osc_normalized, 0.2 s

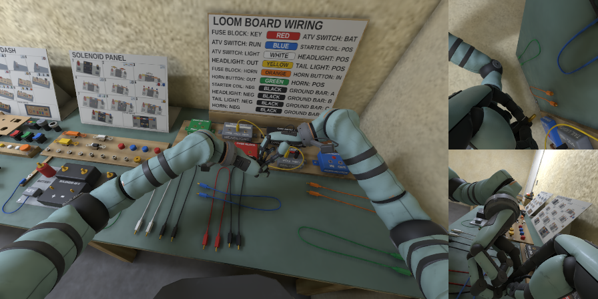R 440 -140 138, -31 46 -83, 56 79 23, 1, tips 13 29 104, 13 49 106, 5 36 61. L 442 -137 118, 55 -66 -52, 77 64 0, 0, tips 15 -33 89, 16 -51 91, 5 -37 52. Base. Head -3 43. Camera 123 -5 544, 67 -4 -74, -5 -100 0

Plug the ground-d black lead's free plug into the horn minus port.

[0.000, 0.000, 0.000, 0.000, 0.000, 0.000, 1.00, 0.000, 0.013, 0.000, 0.000, -0.013, 0.003, 0.000, 0.000, -0.008, 0.000, 0.000, 0.000, 0.000, 0.000, 0.000, 1.00, 0.000, 0.000, 0.000, 0.000, 0.000, 0.000, 0.000, 0.000, 0.000, 0.000, 0.000, 0.000, 0.000, 0.000]
